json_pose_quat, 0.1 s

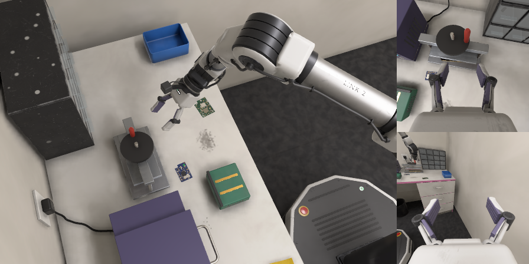R 621 -363 288, 47 88 -7, 88 -45 18, 96. L 476 685 160, -12 71 -70, 99 16 -1, 61. Camera -69 810 1139, 42 -19 -89, -36 -93 3
{"right": {"position": [0.621, -0.363, 0.288], "rotation": [0.299, -0.590, -0.432, -0.613], "gripper": 0.096}, "left": {"position": [0.476, 0.685, 0.160], "rotation": [0.298, -0.599, -0.700, -0.251], "gripper": 0.061}}

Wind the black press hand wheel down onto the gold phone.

{"right": {"position": [0.621, -0.362, 0.289]}, "left": {"position": [0.475, 0.723, 0.156], "rotation": [0.296, -0.598, -0.700, -0.254], "gripper": 0.052}}
